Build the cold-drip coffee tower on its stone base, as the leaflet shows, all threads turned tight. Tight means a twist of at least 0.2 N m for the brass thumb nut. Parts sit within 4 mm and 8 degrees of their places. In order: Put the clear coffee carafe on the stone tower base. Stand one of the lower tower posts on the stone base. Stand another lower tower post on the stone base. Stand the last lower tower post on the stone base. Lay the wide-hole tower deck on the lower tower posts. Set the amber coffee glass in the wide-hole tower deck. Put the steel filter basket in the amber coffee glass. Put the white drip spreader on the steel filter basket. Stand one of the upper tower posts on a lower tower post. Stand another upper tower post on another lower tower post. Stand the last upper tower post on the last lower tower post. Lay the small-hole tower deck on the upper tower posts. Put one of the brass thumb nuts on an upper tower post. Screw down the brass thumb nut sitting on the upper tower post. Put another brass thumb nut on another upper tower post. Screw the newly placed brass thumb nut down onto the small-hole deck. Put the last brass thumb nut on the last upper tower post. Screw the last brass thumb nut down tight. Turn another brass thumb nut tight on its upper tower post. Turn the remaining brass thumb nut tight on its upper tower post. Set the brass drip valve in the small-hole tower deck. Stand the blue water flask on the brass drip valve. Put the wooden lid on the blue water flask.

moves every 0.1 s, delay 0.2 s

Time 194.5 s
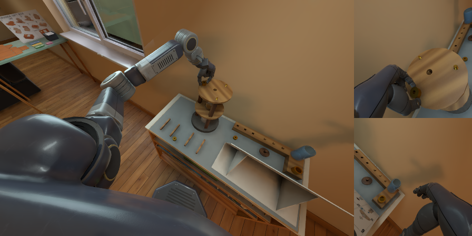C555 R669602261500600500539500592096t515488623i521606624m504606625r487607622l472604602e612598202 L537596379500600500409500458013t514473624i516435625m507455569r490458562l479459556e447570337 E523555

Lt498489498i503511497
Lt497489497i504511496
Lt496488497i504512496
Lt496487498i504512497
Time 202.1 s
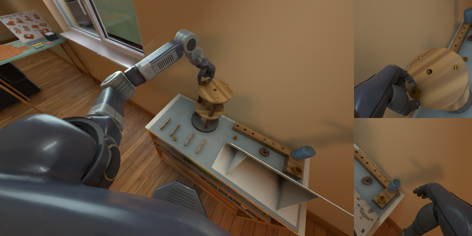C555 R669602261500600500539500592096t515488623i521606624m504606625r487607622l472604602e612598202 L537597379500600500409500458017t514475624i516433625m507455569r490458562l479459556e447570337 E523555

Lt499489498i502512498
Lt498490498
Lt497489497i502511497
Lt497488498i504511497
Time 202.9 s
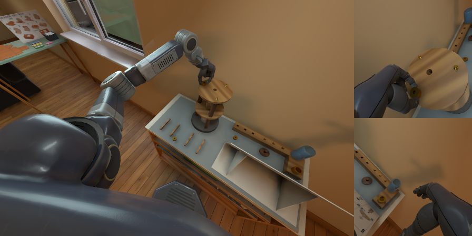C555 R669602261500600500539500592096t515488623i521606624m504606625r487607622l472604602e612598202 L537596379500600500409500458008t507470624i523438626m507455569r490458562l479459556e447570337 E523555

Lt500486498i500513497
Lt497497500i503503500
Lt496500500i504500500
Lt496502500i504498499
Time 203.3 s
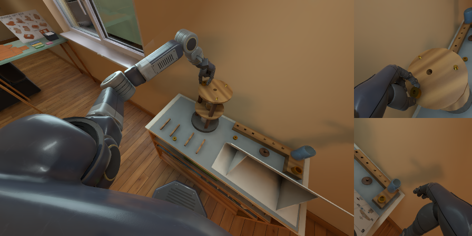C555 R669602261500600500539500592096t515488623i521606624m504606625r487607622l472604602e612598202 L537596379500600500409500458003t502466624i528442626m507455569r490458562l479459556e447570337 E523555

Lt499503499i501496499
Lt505507500i495493500
Lt512508500i489492500
Lt514507500i486494500
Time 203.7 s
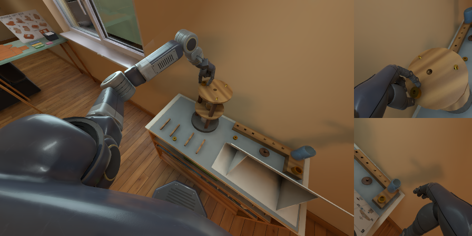C555 R669602261500600500539500592096t515488623i521606624m504606625r487607622l472604602e612598202 L537597379500600500409500458008t500469624i530438625m507455569r490458562l479459556e447570337 E523555

Lt511502500i490499500
Lt506495499i495506499
Lt503489498i499511498
Lt501487498i500512498
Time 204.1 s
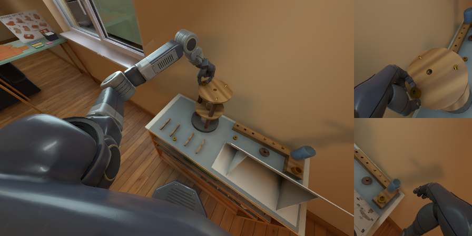C555 R669602261500600500539500592096t515488623i521606624m504606625r487607622l472604602e612598202 L537597379500600500409500458013t514473624i516435625m507455569r490458562l479459556e447570337 E523555

Lt498489498i501511498
Li503511497
Lt497489498i504511497
Lt497488497i505512496
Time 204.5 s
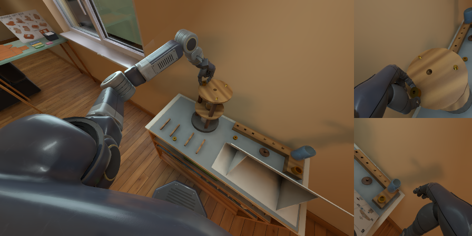C555 R669602261500600500539500592096t515488623i521606624m504606625r487607622l472604602e612598202 L537596379500600500409500458011t513472624i516436626m507455569r490458562l479459556e447570337 E523555

Lt496487498i504512497
Lt497486498i504513497
Lt498485498i503513497
Li501513497
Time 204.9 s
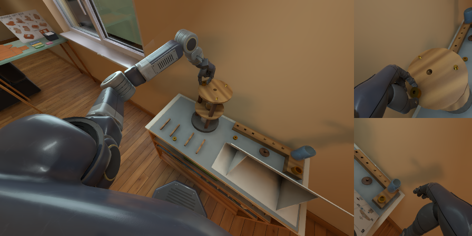C555 R669602261500600500539500592096t515488623i521606624m504606625r487607622l472604602e612598202 L537596379500600500409500458009t507470625i523438626m507455569r490458562l479459556e447570337 E523555

Lt501486498i499513496
Lt496498499i503502499
Lt495501499i505499499
Lt497503500i503497500
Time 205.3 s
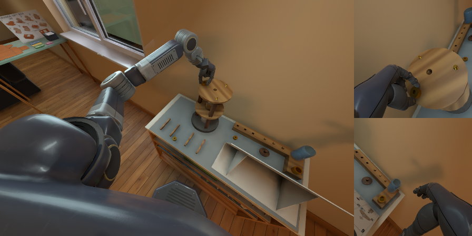C555 R669602261500600500539500592096t515488623i521606624m504606625r487607622l472604602e612598202 L537596379500600500409500458003t501466624i528441626m507455569r490458562l479459556e447570337 E523555

Lt503506500i498494500
L498500499t510508500i491493500
Lt514507500i486493500
Lt513504500i488497500
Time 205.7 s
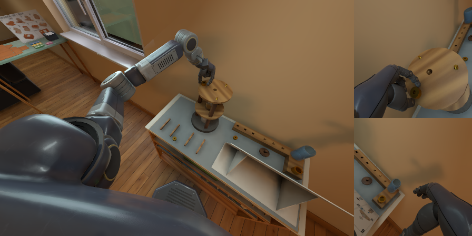C555 R669602261500600500539500592096t515488623i521606624m504606625r487607622l472604602e612598202 L537597379500600500409500458011t502471624i527436625m507455569r490458562l479459556e447570337 E523555

Lt508498499i493503499
Lt504491499i498509499
Lt501487498i500513498
Lt498489498i501512498
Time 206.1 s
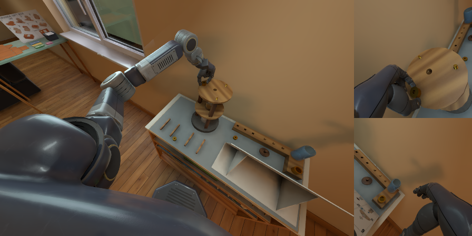C555 R669602261500600500539500592096t515488623i521606624m504606625r487607622l472604602e612598202 L537597379500600500409500458013t515473623i516435625m507455569r490458562l479459556e447570337 E523555

Lt498489498i502512497
Lt498489498i504512497
Lt497488498i505512497
Lt496487497i505513496
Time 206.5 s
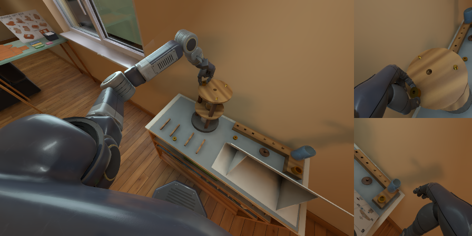C555 R669602261500600500539500592096t515488623i521606624m504606625r487607622l472604602e612598202 L537597379500600500409500458011t513472624i516436626m507455569r490458562l479459556e447570337 E523555

Lt496486497i504513496
Lt497486497i503514496
Lt499485498
Li500514497
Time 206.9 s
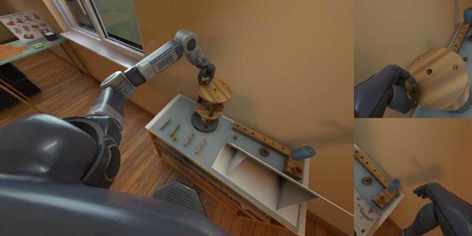C555 R669602261500600500539500592096t515488623i521606624m504606625r487607622l472604602e612598202 L537597379500600500409500458008t506469624i525438626m507455569r490458562l479459556e447570337 E523555

Lt497497500i502503500
Lt496501500i504500500
Lt496502500i503498499
Lt500504500i500496499
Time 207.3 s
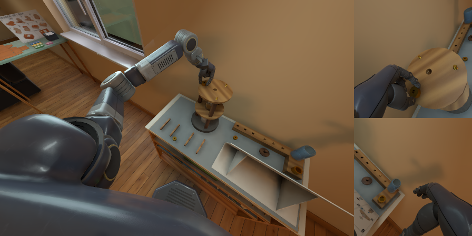C555 R669602261500600500539500592096t515488623i521606624m504606625r487607622l472604602e612598202 L537597379500600500409500458004t500467624i529441626m507455569r490458562l479459556e447570337 E523555

Lt507507500i494493500
Lt513508500i488492500
Lt514506500i486494500
Lt510501500i491500500
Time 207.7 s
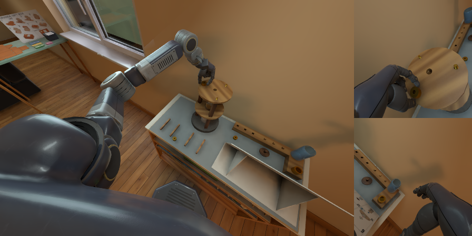C555 R669602261500600500539500592096t515488623i521606624m504606625r487607622l472604602e612598202 L537597379500600500409500458013t505473624i525434626m507455569r490458562l479459556e447570337 E523555

Lt505494499i496507499
Lt502488498i500513498
Lt498488497i501513497
Li502512497
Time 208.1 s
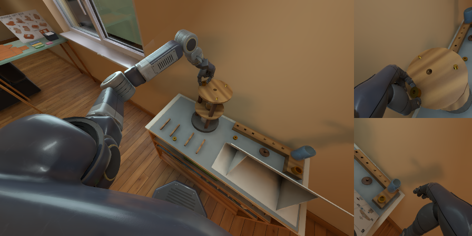C555 R669602261500600500539500592096t515488623i521606624m504606625r487607622l472604602e612598202 L537597379500600500409500458013t515473624i515435626m507455569r490458562l479459556e447570337 E523555

Lt498488498i503512497
Lt498488498i504512497
Lt497487498i505513497
Lt496486498i504513497
Lt497486498i503514497
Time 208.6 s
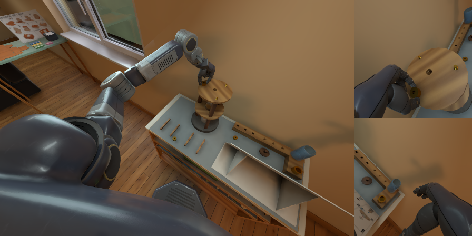C555 R669602261500600500539500592096t515488623i521606624m504606625r487607622l472604602e612598202 L537597379500600500409500458012t511472624i518436626m507455569r490458562l479459556e447570337 E523555

Lt499485498i502514497
Lt501486498i501514496
Lt497497499i503504499
Lt496500500i503501500
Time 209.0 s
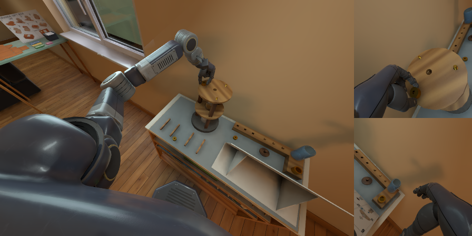C555 R669602261500600500539500592096t515488623i521606624m504606625r487607622l472604602e612598202 L537597379500600500409500458005t503467624i526440626m507455569r490458562l479459556e447570337 E523555

Lt496502500i504498500
Lt498503500i502497500
Lt504506500i496494500
Lt511508500i490493500
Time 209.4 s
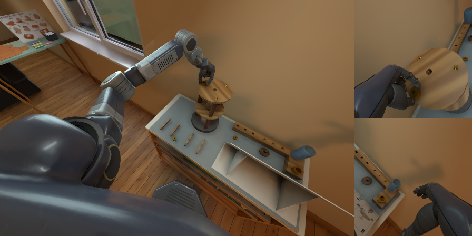C555 R669602261500600500539500592096t515488623i521606624m504606625r487607622l472604602e612598202 L537597379500600500409500458005t498467624i531440626m507455569r490458562l479459556e447570337 E523555

Lt515507500i486494500
Lt512503499i489498499
Lt507496499i494504499
Lt503490498i499510498
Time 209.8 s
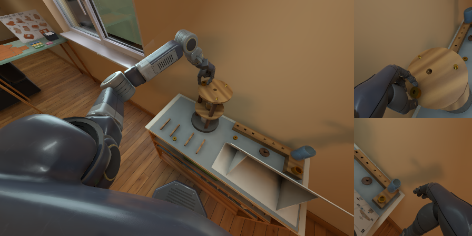C555 R669602261500600500539500592096t515488623i521606624m504606625r487607622l472604602e612598202 L537597379500600500409500458016t511475624i519433626m507455569r490458562l479459556e447570337 E523555

Lt502487498i501512498
Lt499489498i502512497
Lt498490498
Lt497489498i503512497
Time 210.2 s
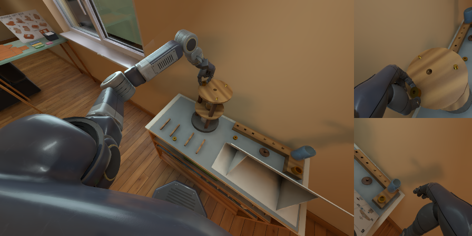C555 R669602261500600500539500592096t515488623i521606624m504606625r487607622l472604602e612598202 L537597379500600500409500458011t515472624i516436626m507455569r490458562l479459556e447570337 E523555

Lt496488498i504512497
Li505512497
Lt497487498i504513497
Lt498486498i503513497
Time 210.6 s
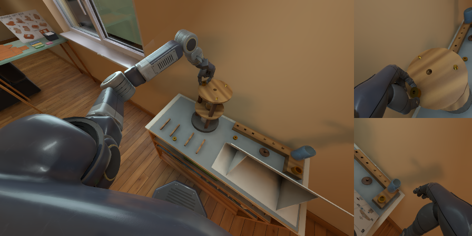C555 R669602261500600500539500592096t515488623i521606624m504606625r487607622l472604602e612598202 L537597379500600500409500458010t510471624i519437626m507455569r490458562l479459556e447570337 E523555

Lt499486498i501513496
Li500513496
Lt497499500i503502500
Lt496502500i505499500
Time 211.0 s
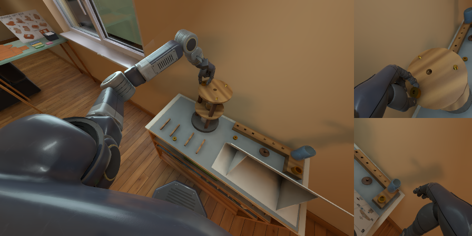C555 R669602261500600500539500592096t515488623i521606624m504606625r487607622l472604602e612598202 L537597379500600500409500458004t503466624i526440626m507455569r490458562l479459556e447570337 E523555

Lt496503500
Lt501505500i499495500
Lt508508500i492493500
Lt514508500i487492500
